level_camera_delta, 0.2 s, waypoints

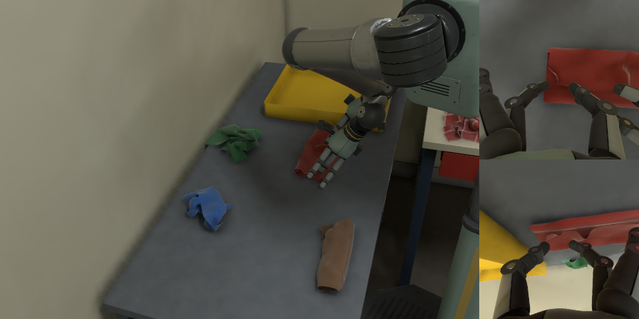R 255 951 1354, -53 83 19, -39 -4 -92, 30, tips 0 -25 145, 23 102 129, 0 24 147, -23 102 130. L 179 954 1193, -52 83 17, 38 4 93, 30, tips 0 25 145, 23 -102 129, 0 -23 146, -23 -102 129. Base. Camera 998, -4 61 79, 100 7 0

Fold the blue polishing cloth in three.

R502500500500500499501t500499500i500500500m500500499r500500500 L500500498500500500499t500500500i500500501m500500500r500500500 B500500499
